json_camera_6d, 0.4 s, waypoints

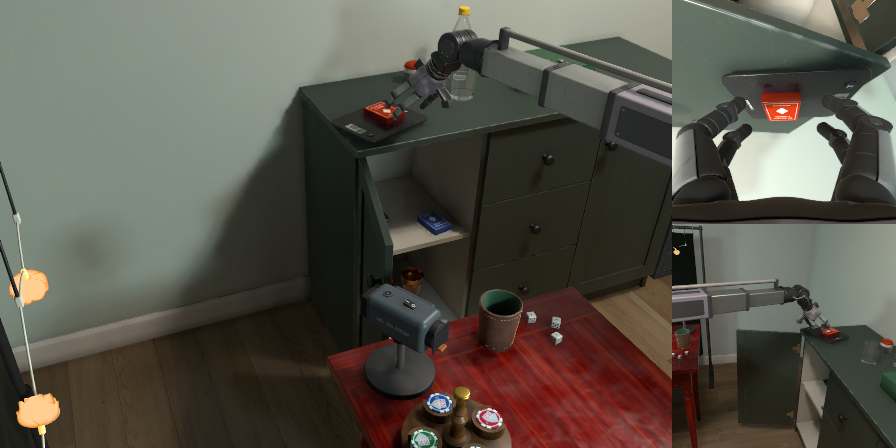R 181 -307 1781, -40 40 83, -76 37 -54, 83, tips 18 -50 147, 18 50 146, -18 49 146, -18 -49 147. Camera 1638, -1 -83 -56
{"arm": {"position": [0.181, -0.307, 1.781], "rotation": [0.518, 0.841, -0.159, -0.759, 0.365, -0.539], "gripper": 0.083, "thumb": [0.018, -0.050, 0.147], "index": [0.018, 0.050, 0.146], "middle": [-0.018, 0.049, 0.146], "ring": [-0.018, -0.049, 0.147]}}

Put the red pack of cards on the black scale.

{"arm": {"position": [0.216, -0.289, 1.735], "rotation": [0.492, 0.864, -0.104, -0.759, 0.367, -0.538], "gripper": 0.083, "thumb": [0.018, -0.050, 0.147], "index": [0.018, 0.050, 0.146], "middle": [-0.018, 0.049, 0.146], "ring": [-0.018, -0.049, 0.147]}}
